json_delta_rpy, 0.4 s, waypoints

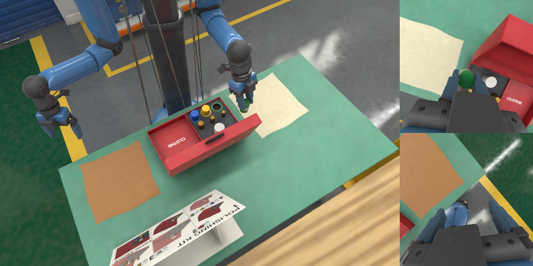R 355 -390 980, 20 -3 -98, -15 -99 0, 94. L 301 288 992, 23 16 -96, 58 -82 0, 33. Base. Camera 882 91 1843, -48 1 -88, 9 100 -4

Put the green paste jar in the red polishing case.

{"right": {"position": {"x": -0.1, "y": 0.3, "z": 0.3}}, "left": {"position": {"x": -84.8, "y": -86.8, "z": -51.2}, "rotation": {"roll": 1.8, "pitch": -3.2, "yaw": -17.8}, "grip": 0.24}}
